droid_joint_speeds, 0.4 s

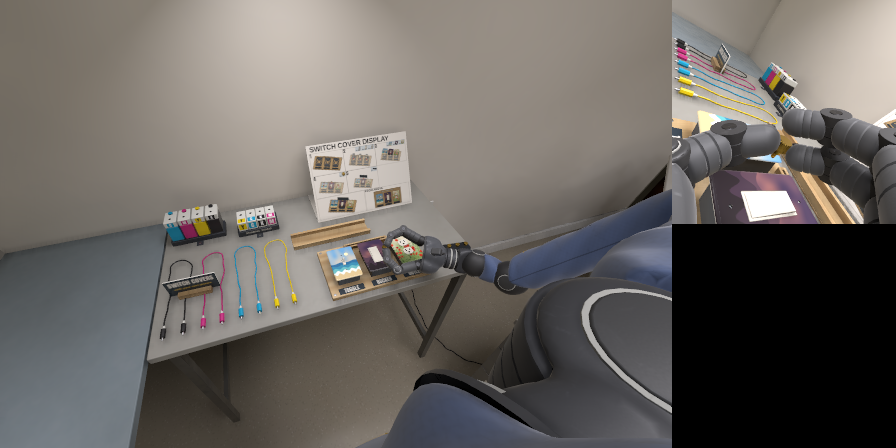R joints 83 91 -147 111 50 33 127, 539 -482 1004, 72 69 1, 60 -62 50, 2, tips 0 -14 159, 15 8 159, -15 12 161. Torso joints 823. Base. Head -32 43. Camera 123 -54 1644, 62 -38 -69, -53 -85 0

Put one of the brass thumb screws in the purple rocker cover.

[-0.57, -0.25, 0.29, -0.20, 0.38, -0.06, 0.10, 1.00, 0.000, 0.000, 0.000, 0.000, 0.000, 0.000, 0.000, 0.000, 0.000, 0.000, 0.000, 0.000, -0.003, 0.00, 0.00]
